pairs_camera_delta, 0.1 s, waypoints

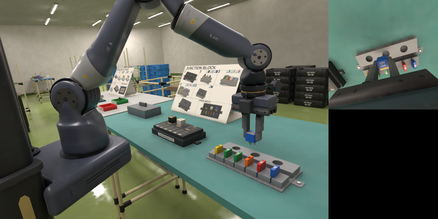R 262 75 573, 10 96 25, 59 15 -80, 26. Base. Camera 1173, -9 -96 -25

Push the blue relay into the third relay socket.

position x=-24 y=-28 z=+21 rotation rx=+0.7 ry=-0.1 rz=+0.5 grip=-26 | base forward=+0 left=+0 turn_left=+0.0
